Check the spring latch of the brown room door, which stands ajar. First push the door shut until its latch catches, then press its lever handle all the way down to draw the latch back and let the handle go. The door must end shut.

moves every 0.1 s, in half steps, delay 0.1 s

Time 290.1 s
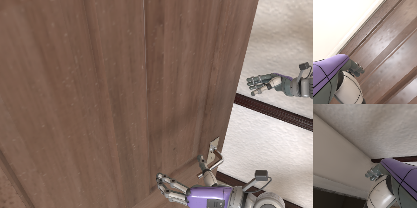C550 R579728461406533497512542590096t515488623i521606624m504606625r487607622e668740481 L512696362449519584586506551096t515512623i521394624m504394625r487393622e551743283

hold
L505514520495502502500
L512534550483506506500
L526556572476512509500
L538568575474512510500
L549576570472512511500e488512527
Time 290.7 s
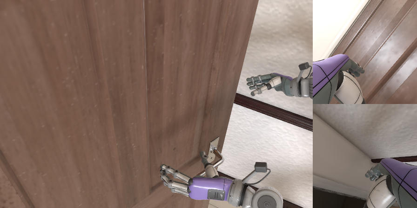C550 R579728461406533497512542590096t515488623i521606624m504606625r487607622e668740481 L517706374453528584588517543096t515512623i521394624m504394625r487393622e548746289

L558580566472512511500e489510529
L562580560474512510500e489512534
L565582556473512508500e488512541
L563582557471512509500
L561578556472514511500
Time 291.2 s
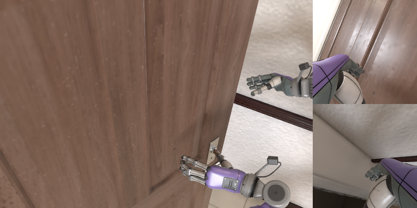C550 R579728461406533497512542590096t515488623i521606624m504606625r487607622e668740481 L533728389458544579590534528096t515512623i521394624m504394625r487393622e545749298

L554578561467514510500
L542574562466514511500e491508561
L521560565467514510500e492502550
L497540561470514511500e497494537
L478522554476512509500e499492527
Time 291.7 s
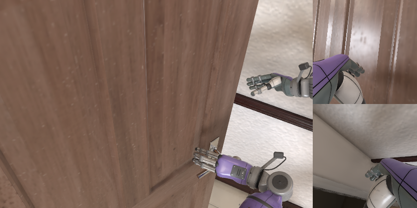C550 R579728461406533497512542590096t515488623i521606624m504606625r487607622e668740481 L541745405462562569587548505096t515512623i521394624m504394625r487393622e543750312

L470510545482508508500e499494522
L464506543484506509500e499492518
L456508549484506509500e499490518
L448506554483506510500
L442508557481506511500i502500500
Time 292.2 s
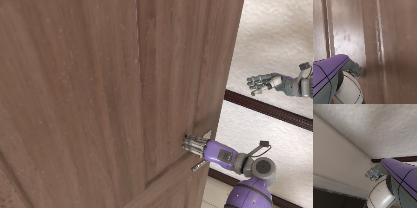C550 R579728461406533497512542590096t515488623i521606624m504606625r487607622e668740481 L531748417460568561583555492096t515512623i520394624m504394625r487393622e543748318

L433504561478506514500
L424506565477508517500e502482539
L416506567475508518500e504478542
L413506564475508518500e506478548
L412504558475508518500
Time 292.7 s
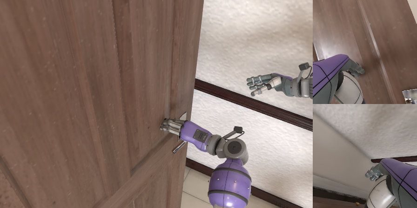C550 R579728461406533497512542590096t515488623i521606624m504606625r487607622e668740481 L512749433453574548573563475096t515512623i521394624m504394625r487393622e544744329

L412504553475508518500
L419502544478506514500
L427502538482506513500e514486544
L439502530489504509500e513490538
L444500527494502507500e515494542
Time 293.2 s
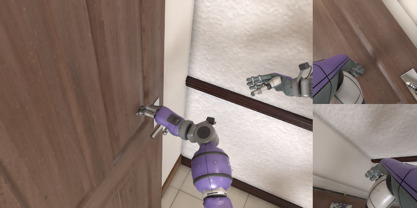C550 R579728461406533497512542590096t515488623i521606624m504606625r487607622e668740481 L491750443446576537564565459096t515512623i521394624m504394625r487393622e547740341

L451502527
L451500527
L448510521499500498500m500492499r500491498
L455518516i502488497m500486499r501488498
L466520511i502485496m500482498r501484496
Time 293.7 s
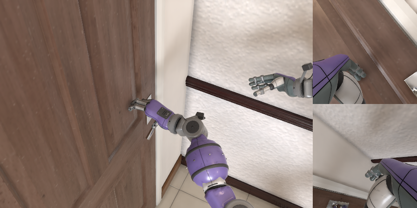C550 R580728461406533497512542590096t515488623i521606624m504606625r487607622e668740481 L484748448443573538561568459092t515512623i520405627m504405626r488405624e550740349

L490508502499500498500t500497501m500486498r500485496
Li501486495m500485498r500484496
Li501486495m500486498r499485496
Li502486495m500485498r499484496
Li502485495m500485498r499483495
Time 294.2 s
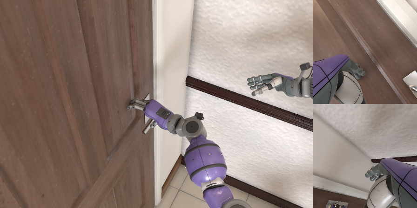C550 R580728461406533497512542590096t515488623i521606624m504606625r487607622e668740481 L485748448442573537561569460093t515509624i521401626m504401625r488401622e550741349

Li502485494m500484497r499483495
L488500503i502485494r499483495
L490502502i502485494m500484497r499482495
Li502486495m500484497
L491500500r499483495
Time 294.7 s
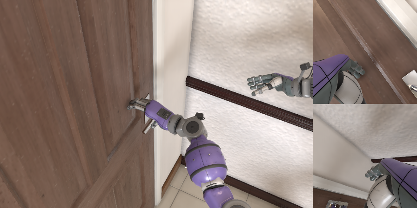C550 R579728461406533497512542590096t515488623i521606624m504606625r487607622e668740481 L485749448443573537561568460096t515509624i521397624m504398625r488398622e549741348

L491500500i502489496m501485498
L491500500i501492497
L491500500i501495498r499485495
L493500499i500499500m501488498
L493500499i500502501r499487495
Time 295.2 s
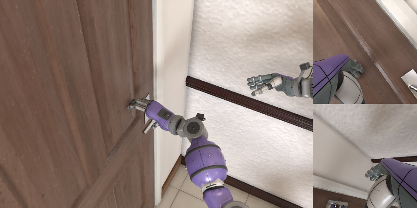C550 R579728461406533497512542590096t515488623i521606624m504606625r487607622e668740481 L486749447443573537561568460096t515509624i522391623m504395625r488394621e549741347

L508506494i500505502m501489498r499488496
L542518485498502495500i499505502m501490498r499489496
L569542486497504493500m500495499r500495498
L572568498497504493500i499502501m499508501r501510503e492526482
L562588516494504492500m499511502r501513504e500534500
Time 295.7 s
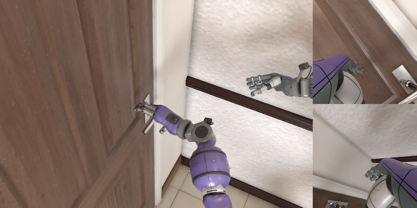C550 R579728461406533497512542590096t515488623i521606624m504606625r487607622e669740481 L497757445446575537562566457096t515509624i521397625m504388624r487386618e547745342

L543598531494504492500m500509501e507540521
L527582530495504494500m500505501r500505502e509536524
L514544516498502496500r500502501
hold
hold
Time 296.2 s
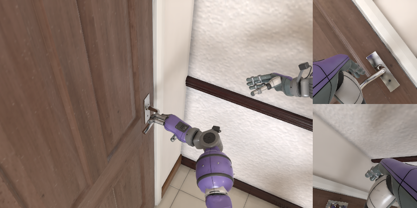C550 R579728461406533497512542590096t515488623i521606624m504606625r487607622e668740481 L503773450450579536564562454096t515509624i521398625m504397625r488397622e548752346

hold
Lt503498501i500498499
Lt528482502i501488495m500492499r500498499
Lt554452491i503473485m500478497r499488496
Lt553426471i505465478m500463488r497478492
Lt521416455i504472479m500462480r496470485
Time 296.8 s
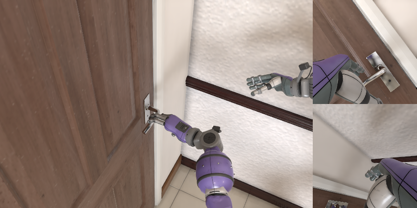C550 R579728461406533497512542590096t515488623i521606624m504606625r487607622e668740481 L503773450450579536564562454082t560478621i523381618m504380624r487389619e548751346

Lt489435461i503484485m500475482r496476485
Li501494494m500488488r498486489
Lt485487493i501498498r499492492
Lt491495498r499494494
L498516501i500500499
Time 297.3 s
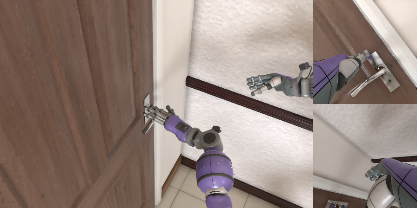C550 R579728461406533497512542590096t515488623i521606624m504606625r487607622e668740481 L503773450450579536564562454030t559398576i526360601m504347602r483357600e548751346

L496546502
L497566503t500499499i500500499
L499566503i501495494
L500556504504500498500e506530504
L500548509512500492500e507530506
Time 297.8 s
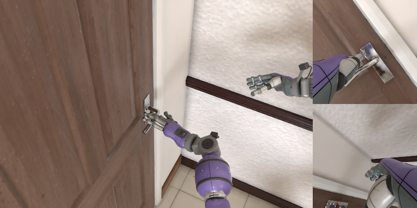C550 R579728461406533497512542590096t515488623i521606624m504606625r487607622e668740481 L503785451450579536564562454027t556396574i526361602m504347602r482355597e549760346

L500542515521500488500e509536505
L505544520525500487500i500498497e512544508
L504544524525500487500i501499498e517544512
L507542530524500485500i501503503e520540520
L509540533524502485500i502503503e522536525
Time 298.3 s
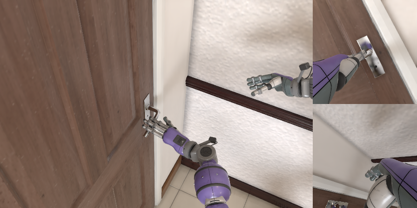C550 R579728461406533497512542590096t515488623i521606624m504606625r487607622e668740481 L504794455457574551570564467030t556396574i525356596m504347602r482355597e553769349

L511538539522502486500i502500499
L509530535517502488500i503500498
L509522524507502490500i504502500
hold
Li505506505
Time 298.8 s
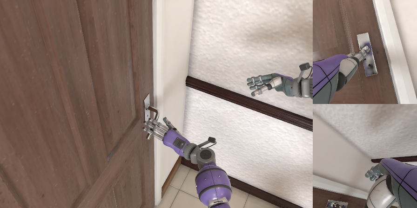C550 R579728461406533497512542590096t515488623i521606624m504606625r487607622e669740481 L506799462462568563575562478032t556396574i524352590m504347602r482355597e557775353

Li505508508m501501501
L500500500489504501500i506506507m501501502
L492490488479504507500i506506508m501501502
L485478476471504513500
L481470473467502515500i504505507
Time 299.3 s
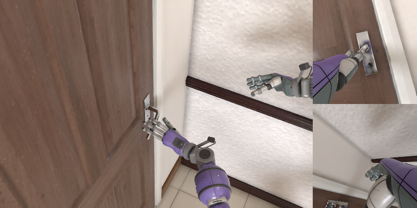C550 R579728461406533497512542590096t515488623i521606624m504606625r487607622e669740481 L504798459460571558573563473030t556396574i528355593m504346602r482355597e554772351

L482464475466502513500
L485460476465502514500i501504505e481442491
L491452480469502514500i500502503e483442492
L497444484478500510500i500502503m500500499e487446495
L517438484489500505500i497500500
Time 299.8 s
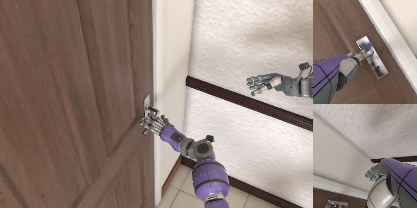C550 R579728461406533497512542590096t515488623i521606624m504606625r487607622e669740481 L500788453451578539565562456028t556396574i531359599m505347603r482355597e550759348

L540434477i496498498
L560442468i497497497
L569454464e485474463
L569466464i499499499
L562476467
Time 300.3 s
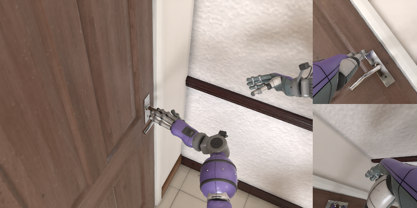C550 R579728461406533496512542590096t515488623i521606624m504606625r487607622e669740481 L513773445450578537563562454029t556396574i527357597m505347602r482355597e546752340

L547486474
L525494487
hold
hold
hold
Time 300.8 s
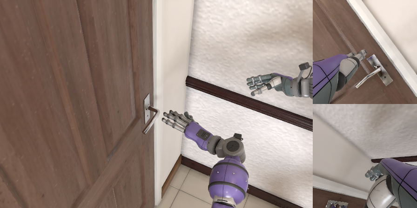C550 R579728461406533497512542590096t515488623i521606624m504606625r487607622e668740481 L521771441450579536564562454029t556396574i527357597m505347602r482355597e546752337

hold
hold
hold
hold
hold
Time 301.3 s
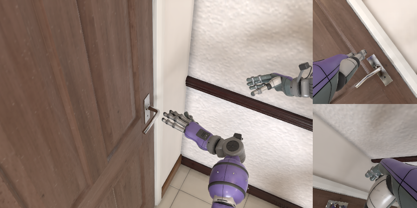C550 R579728461406533497512542590096t515488623i521606624m504606625r487607622e668740481 L521771441450579536564562454029t556396574i527357597m505347602r482355597e546752338

hold
hold
hold
hold
hold
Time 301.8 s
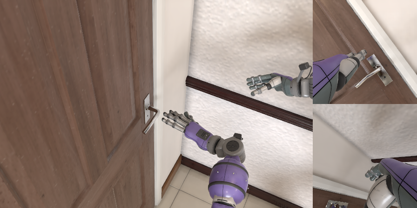C550 R579728461406533497512542590096t515488623i521606624m504606625r487607622e668740481 L521771441450579536564562454029t556396574i527357597m505347602r482355597e546752338

done
